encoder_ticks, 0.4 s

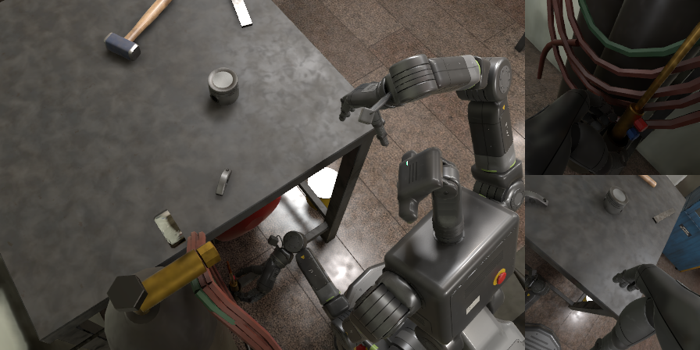R joints 169 7 -77 67 114 -115 69, 427 21 1101, -24 0 -97, 97 0 -24, 96, tips 15 -12 123, 21 106 124, 4 106 125, -13 107 122, -28 104 102. L joints 25 1 -10 97 -69 -103 159, 477 381 493, 55 69 -46, 77 -63 -2, 46, tips 15 -18 124, 21 -76 125, 4 -80 125, -12 -77 122, -27 -80 110. Torso joints 44. Camera 150 552 2019, 33 -28 -90, -66 -75 -1
3966,2123,1174,2810,3341,735,2838,96,15,-12,123,21,106,124,4,106,125,-13,107,122,-28,104,102,2328,2063,1934,3157,1265,873,3859,46,15,-18,124,21,-76,125,4,-80,125,-12,-77,122,-27,-80,110,44

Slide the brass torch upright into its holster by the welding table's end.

3965,2123,1174,2811,3342,736,2839,96,15,-12,123,21,106,124,4,106,125,-13,107,122,-28,104,102,2248,2054,1866,3260,1226,855,3834,44,15,-17,124,21,-76,126,4,-76,125,-12,-77,121,-27,-79,109,44
